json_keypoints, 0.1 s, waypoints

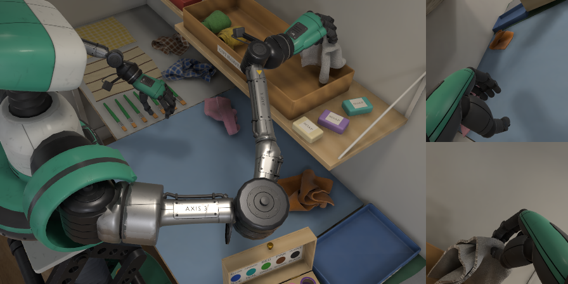R 673 -102 526, 80 0 -60, 60 0 80, 2, tips 12 41 123, 21 57 125, 4 59 126, -13 52 122, -28 54 109. L 379 239 151, 10 -14 -99, -59 79 -17, 46, tips 15 -16 124, 21 -77 125, 3 -78 125, -12 -78 122, -28 -80 110. Base. Camera -26 -653 1092, 38 55 -75, 83 -56 1
{"right": {"points": [576.2, -102.3, 597.8, 665.8, -102.5, 517.2, 679.2, -102.4, 535.2], "thumb": [11.7, 40.5, 123.0], "index": [21.2, 56.9, 125.5], "middle": [3.6, 58.9, 125.5], "ring": [-12.8, 51.8, 121.9], "little": [-27.8, 53.6, 109.4]}, "left": {"points": [367.1, 255.0, 269.0, 359.4, 264.8, 145.1, 398.5, 212.4, 156.3], "thumb": [14.6, -16.3, 124.2], "index": [20.8, -77.4, 125.3], "middle": [3.5, -77.8, 125.2], "ring": [-12.4, -78.3, 122.0], "little": [-27.7, -79.9, 109.6]}, "base": [0.0, 0.0, 0.000]}

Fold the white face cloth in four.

{"right": {"points": [575.8, -103.3, 614.4, 661.4, -103.5, 529.7, 674.2, -103.5, 545.0], "thumb": [16.8, 54.6, 118.0], "index": [20.3, 47.1, 121.7], "middle": [4.3, 53.7, 123.6], "ring": [-12.8, 52.0, 121.1], "little": [-27.9, 53.5, 109.4]}, "left": {"points": [367.0, 254.5, 268.5, 359.4, 264.2, 144.6, 398.3, 211.9, 155.7], "thumb": [14.7, -16.1, 124.2], "index": [20.8, -77.5, 125.3], "middle": [3.5, -77.8, 125.1], "ring": [-12.4, -78.5, 122.0], "little": [-27.7, -80.1, 109.6]}}
